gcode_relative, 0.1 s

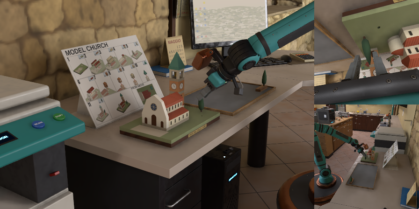R 587 -83 92, 56 -38 -74, 55 84 -2, 30. Camera 693 1395 535, 4 -95 -31, -100 -4 -1

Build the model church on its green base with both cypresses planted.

G91 G1 X-4.6 Y-5.6 Z12.6 A0.3 B0.5 C0.0 S30.2
